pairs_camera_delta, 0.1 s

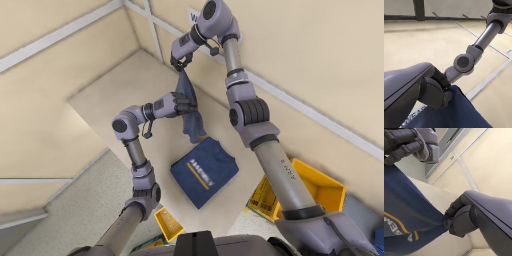R -44 -263 560, -9 20 97, -98 18 -13, 0, tips 14 46 121, 21 57 126, 5 57 126, -11 50 122, -29 51 109. L -2 -67 485, 87 -1 49, -46 34 82, 0, tips 16 -46 121, 22 -62 127, 5 -60 126, -11 -53 122, -29 -53 110. Base. Camera 834, 0 -36 -93

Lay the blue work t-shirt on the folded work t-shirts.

R: position x=+1 y=+0 z=+0 rotation rx=+0.1 ry=+0.0 rz=+0.0 thumb thumb_x=+7 thumb_y=+34 thumb_z=-22 index index_x=-2 index_y=-24 index_z=-12 middle middle_x=+0 middle_y=-14 middle_z=-6 ring ring_x=+0 ring_y=+0 ring_z=+0 little little_x=+0 little_y=+0 little_z=+0 | L: position x=+1 y=+0 z=+0 rotation rx=+0.0 ry=+0.1 rz=-0.1 thumb thumb_x=+6 thumb_y=-32 thumb_z=-20 index index_x=-2 index_y=+29 index_z=-14 middle middle_x=+0 middle_y=+15 middle_z=-8 ring ring_x=+1 ring_y=+8 ring_z=-4 little little_x=+0 little_y=+0 little_z=+0 | base forward=-28 left=-53 turn_left=+3.5
